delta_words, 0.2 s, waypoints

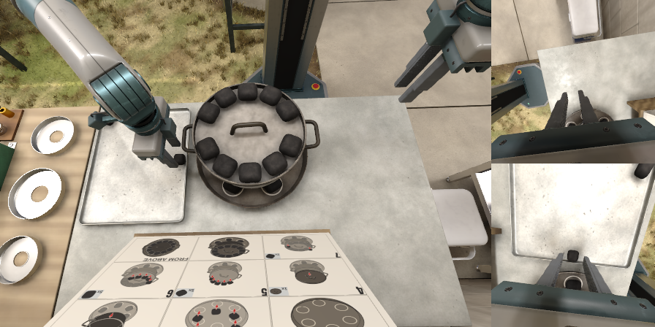R -211 568 238, 0 100 0, 0 0 100, 50. L 313 400 304, 0 100 0, 2 0 -100, 27. Camera 1426, -3 94 34, 100 3 0

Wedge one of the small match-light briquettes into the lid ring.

R near 1 tipaway 0 L right 0
